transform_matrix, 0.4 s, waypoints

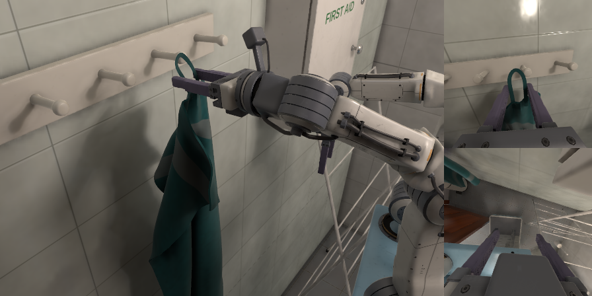R 534 -185 1293, 0 0 -100, 0 -100 0, 80. L 728 244 1692, 95 -29 -15, -29 -96 0, 38. Camera 392 774 1966, 38 -74 -56, -89 -45 0
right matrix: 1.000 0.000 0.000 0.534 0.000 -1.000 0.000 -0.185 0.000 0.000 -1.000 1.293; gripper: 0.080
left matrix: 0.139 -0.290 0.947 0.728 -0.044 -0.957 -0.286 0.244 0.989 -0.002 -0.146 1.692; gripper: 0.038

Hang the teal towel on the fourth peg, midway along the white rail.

left matrix: 0.135 -0.287 0.948 0.742 -0.042 -0.958 -0.284 0.297 0.990 -0.002 -0.142 1.692; gripper: 0.028
